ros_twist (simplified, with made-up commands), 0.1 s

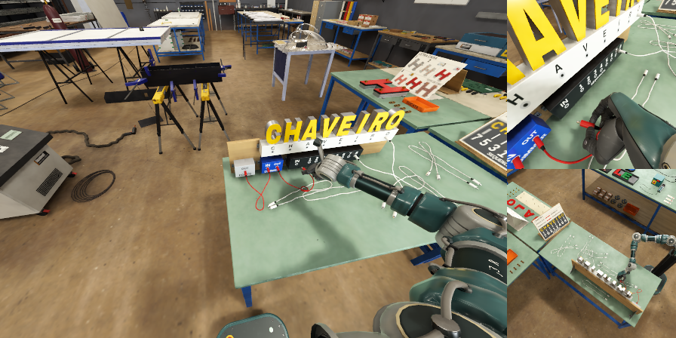R 602 -358 102, 48 42 -77, 35 -90 -27, 1, tips 18 34 106, 19 55 108, 7 44 65, -10 42 58, -22 42 52. Base. Head -11 46. Camera 132 -22 668, 68 -14 -72, -20 -98 0

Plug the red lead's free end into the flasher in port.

twist: {linear: {x: 0.057, y: -0.010, z: -0.055}, angular: {x: 0.07, y: 0.04, z: -0.71}}
gripper: {position: 0.000}
thumb: {thumb_x: 0.000, thumb_y: 0.000, thumb_z: 0.000}
index: {index_x: 0.000, index_y: 0.000, index_z: 0.000}
middle: {middle_x: 0.000, middle_y: 0.000, middle_z: 0.000}
ring: {ring_x: 0.000, ring_y: 0.000, ring_z: 0.000}
little: {little_x: 0.000, little_y: 0.000, little_z: 0.000}
cmd_vel: {linear: {x: 0.000, y: 0.000}, angular: {z: 0.00}}
head: {pan: 0.00, tilt: 0.00}
